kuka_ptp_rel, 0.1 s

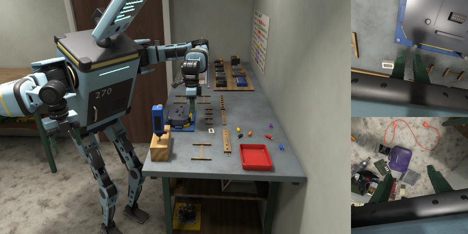R joints 126 84 -91 131 -83 96 -123, 352 -376 144, 1 0 -100, 17 99 0, 70. L joints 122 49 -97 115 -87 85 -79, 458 213 103, 2 -2 -100, -59 81 -2, 17. Torso joints 421. Base. Camera 1212 -695 650, -62 65 -44, 74 68 -4

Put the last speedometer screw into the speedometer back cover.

R: PTP_REL {A1 0.21, A2 0.09, A3 0.18, A4 0.08, A5 0.17, A6 0.18, A7 0.01}
L: PTP_REL {A1 1.10, A2 -2.75, A3 -0.83, A4 -5.41, A5 1.06, A6 0.19, A7 -2.78}
SET_torso({t1 -1.1})
